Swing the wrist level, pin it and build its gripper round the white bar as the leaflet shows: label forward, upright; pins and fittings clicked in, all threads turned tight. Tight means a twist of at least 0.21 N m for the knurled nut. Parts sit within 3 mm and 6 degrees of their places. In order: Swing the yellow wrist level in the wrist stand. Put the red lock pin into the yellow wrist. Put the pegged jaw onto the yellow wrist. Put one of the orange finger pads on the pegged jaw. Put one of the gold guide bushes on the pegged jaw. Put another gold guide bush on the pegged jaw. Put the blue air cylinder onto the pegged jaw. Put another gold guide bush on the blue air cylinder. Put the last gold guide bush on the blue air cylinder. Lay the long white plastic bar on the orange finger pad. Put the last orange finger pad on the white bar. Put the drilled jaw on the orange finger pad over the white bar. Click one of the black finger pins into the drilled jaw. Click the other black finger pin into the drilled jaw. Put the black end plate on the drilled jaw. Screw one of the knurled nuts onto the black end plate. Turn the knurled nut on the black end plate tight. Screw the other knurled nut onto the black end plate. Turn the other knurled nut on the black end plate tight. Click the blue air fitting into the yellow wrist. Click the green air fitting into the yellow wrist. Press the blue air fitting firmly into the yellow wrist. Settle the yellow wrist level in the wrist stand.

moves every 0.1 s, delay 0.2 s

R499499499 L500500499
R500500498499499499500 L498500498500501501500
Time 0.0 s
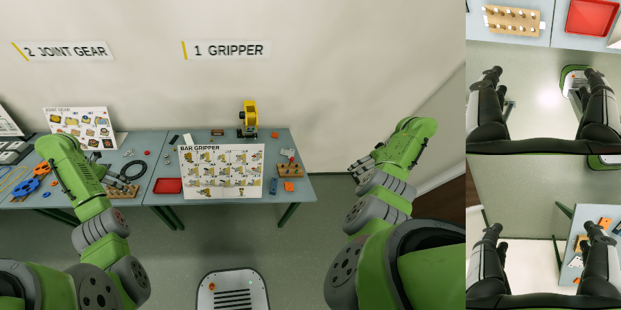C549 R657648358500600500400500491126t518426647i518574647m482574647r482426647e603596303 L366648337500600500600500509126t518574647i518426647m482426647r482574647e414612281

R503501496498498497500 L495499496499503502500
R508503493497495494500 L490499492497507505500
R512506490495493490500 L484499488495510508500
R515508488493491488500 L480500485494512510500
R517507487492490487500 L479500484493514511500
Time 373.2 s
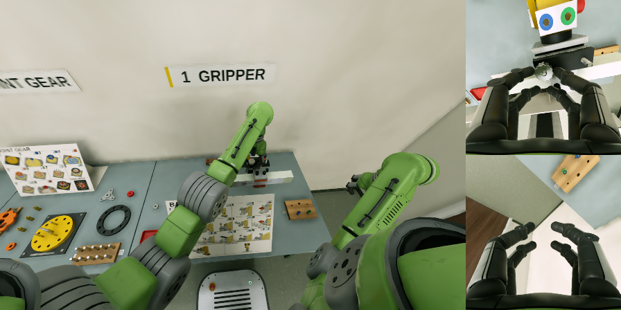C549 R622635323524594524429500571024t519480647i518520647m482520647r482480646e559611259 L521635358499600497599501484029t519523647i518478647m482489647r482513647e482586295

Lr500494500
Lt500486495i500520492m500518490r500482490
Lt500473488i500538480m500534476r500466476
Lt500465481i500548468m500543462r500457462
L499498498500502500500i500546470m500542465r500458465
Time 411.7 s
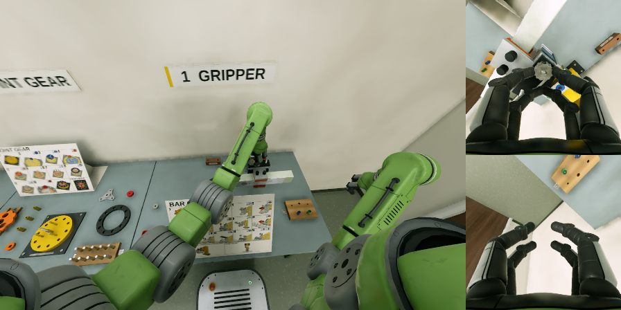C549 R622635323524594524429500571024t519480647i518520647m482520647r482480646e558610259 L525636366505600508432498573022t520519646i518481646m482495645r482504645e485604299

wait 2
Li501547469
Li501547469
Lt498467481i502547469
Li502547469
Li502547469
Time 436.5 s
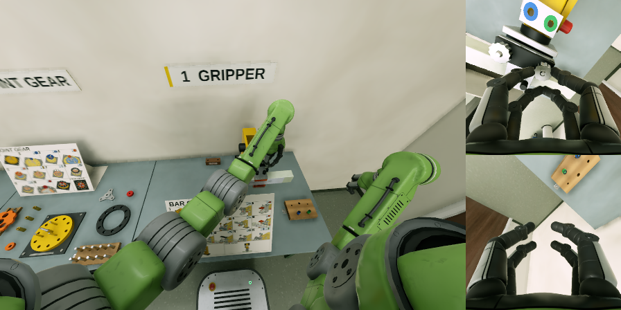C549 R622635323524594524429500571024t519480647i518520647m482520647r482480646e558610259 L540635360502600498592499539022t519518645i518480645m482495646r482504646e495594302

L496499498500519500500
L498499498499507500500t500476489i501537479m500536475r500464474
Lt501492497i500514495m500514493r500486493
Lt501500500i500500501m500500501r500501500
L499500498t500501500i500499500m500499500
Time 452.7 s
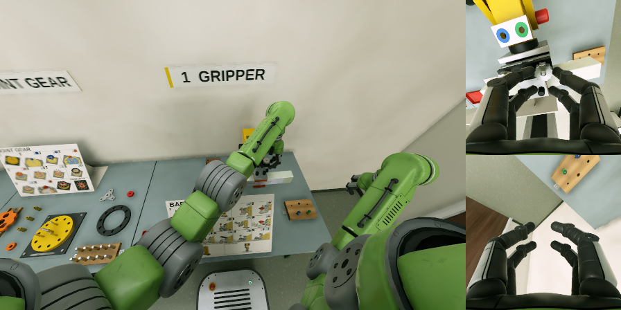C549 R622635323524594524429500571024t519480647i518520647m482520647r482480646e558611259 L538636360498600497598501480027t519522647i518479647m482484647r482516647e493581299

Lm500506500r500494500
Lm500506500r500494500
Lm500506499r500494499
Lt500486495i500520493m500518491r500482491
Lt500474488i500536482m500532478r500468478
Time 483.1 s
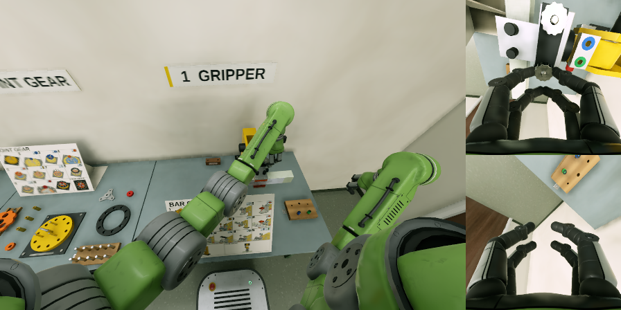C549 R622635323524594524429500571024t519480647i518520647m482520647r482480646e558610258 L543636365506600505478497598022t519519645i518481646m482496645r482505645e495596301

Li502546470
Li502546470
Li502546470
Li502546470
Li502546470
Li502546470
Li502546470
L499497497500502501500i503546470
L499497497500505501500i503546470
L499497497500506500500i503546470
L499497497500505500500i503546470
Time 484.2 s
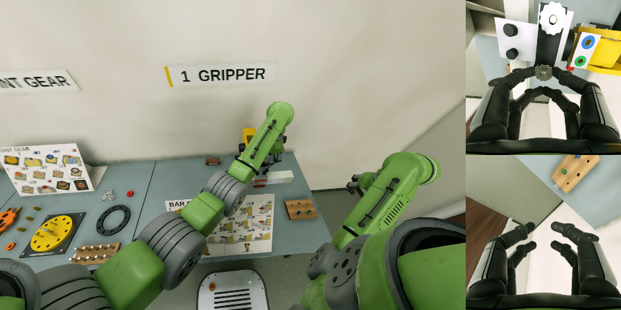C549 R622635323524594524429500571024t519480647i518520647m482520647r482480646e558610258 L543636365507600504480497598022t519519645i518481646m482496645r482505645e495596301

Li503546470
Li503546470
Li503546470
Li503546470
Li503546470
Li503546470
Li503546470
Li503546470
Li503546470
Lt499482493i502526488m500524486r500477486
Lt499500500i500501500m500501500r500499500
Lt500501500i500499500m500499500r500501500
Lt500501500i500499500m500499500r500501500
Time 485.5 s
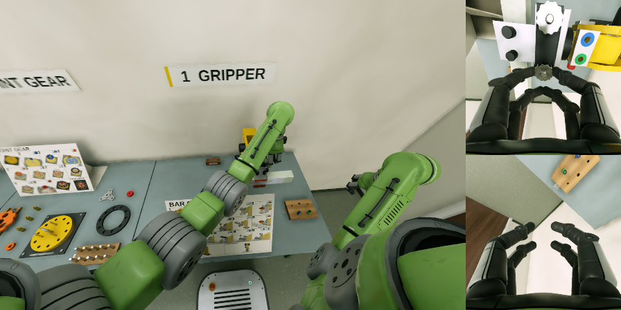C549 R622635323524594524429500571024t519480647i518520647m482520647r482480646e558610258 L543636364507600504485497599023t519520646i518481646m482495645r482505645e495595302

Lt500501499i500499499m500499499r500501499
Lt500501499i500498499m500498499r500501499
Lt500508500i500492500m500487500r500513500
Lt499511500i500492500m500481501r500519501
Lt499507501i500495501
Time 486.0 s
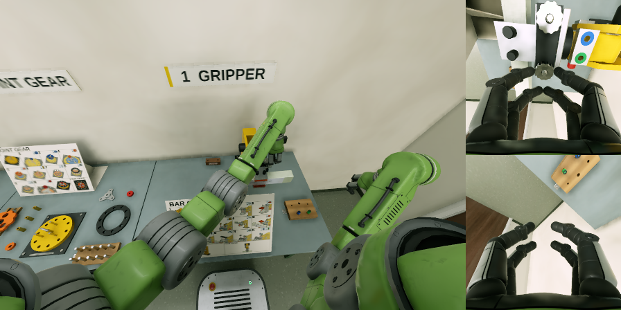C549 R622635323524594524429500571024t519480647i518520647m482520647r482480646e558610259 L543635364507600504486497599030t519524646i518478646m482492645r482508645e495595302

Lt500501501i500499501m500490501r500510501
Lt500497501
Lt500496500
hold
Lm500499500r500501500
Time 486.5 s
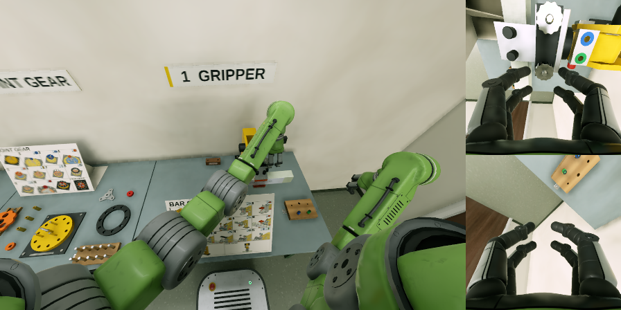C549 R622635323524594524429500571024t519480647i518520647m482520647r482480646e558610259 L543635365506600504486497599043t519530647i518472647m482473646r482527646e495595302

hold
hold
hold
L499500499
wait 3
R496505501500500501500t500498500i500503500m500502500r500498500e502507503 L499492498
R493512504499501501500 L497484498
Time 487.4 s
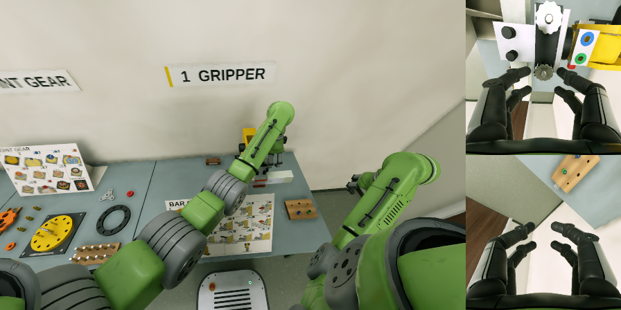C549 R622635323524594524429500571024t519480647i518520647m482520647r482480646e558610259 L543636365506600504486497599041t518528647i518472647m482472647r482528646e495595302

R489523509497502502500i500502500 L490479498
R484532513496503504500 L480478498
R479539515496503505500 L464486499
R477540516496503505500 L451495500
R476541517496503505500e502520511 L445499499e469506492
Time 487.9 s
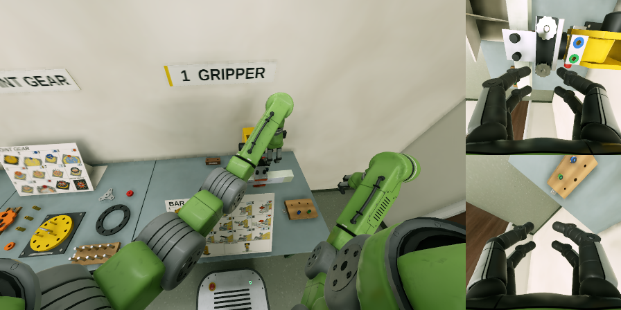C549 R618644327521596520431500573029t519478647i518522647m482522647r482478646e558613260 L539627364507600504486497599041t518528647i518472647m482472647r482528646e493593303

R475541517496503505500 L444500499
R474541514496504505500 L444501499
R473541509496504506500 L445503499
R470538501496503506500 L445506499
R467536493496503506500 L445510499
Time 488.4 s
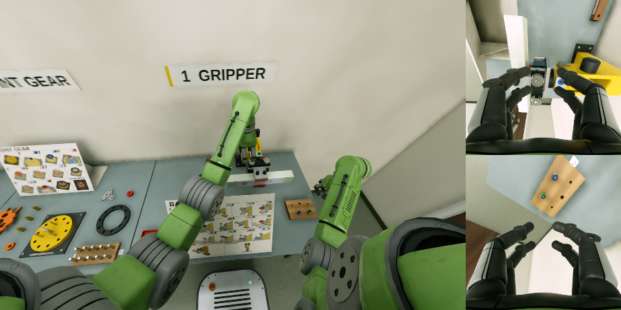C549 R606667336513599510436500577029t519478647i518522647m482522647r482478646e558621265 L512627365507600505486496599040t518528647i518472647m482472647r482528646e478597299

R465532484496504505500 L446514499
R467527481497503505500 L448517499
R474521482497502504500 L450521499
R483516488498502503500 L452523499
R491512493499501502500 L456526499
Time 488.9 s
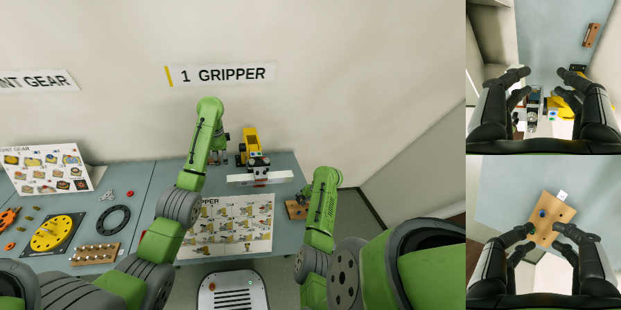C549 R589685332503600502441500581029t519478647i518522647m482522647r482478646e554624260 L485633365507600504486497599040t518528647i518472647m482472647r482528646e463602294

R496509497 L461525500
R499504499 L471520499
R500501499 L481512499
L491506498
hold
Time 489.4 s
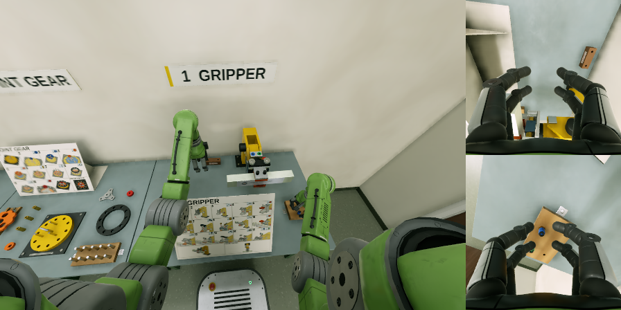C549 R584691329500600500442500582029t519478647i518522647m482522647r482478646e553626258 L463645365507600504486497599040t518528647i518472647m482472647r482528646e454613292

hold
hold
hold
R499499499
L500499500
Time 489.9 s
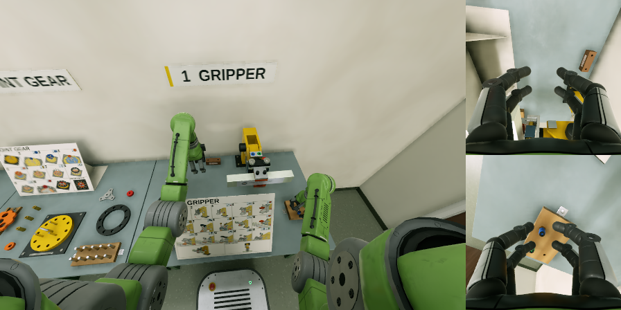C549 R584692329500600500442500582029t519478647i518522647m482522647r482478646e552626258 L461647365506600504486497599040t518528647i518472647m482472647r482528646e453614292

hold
Le499480492
Le499479491
Le499479491
Le499479491
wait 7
R499499500
hold
hold
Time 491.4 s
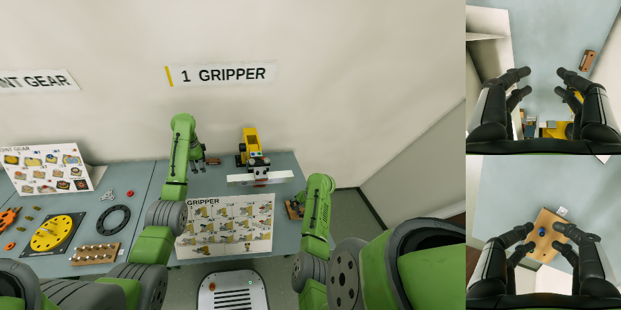C549 R584691329500600500442500582029t519478647i518522647m482522647r482478646e552626258 L461647366506600504486497599040t518528647i518472647m482472647r482528646e453614292

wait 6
R500505498
R500510497
R500515496
R500518497500500500500t500503500i500497500m500497500r500502500
R500518498t500505500i500495500m500495500r500504500
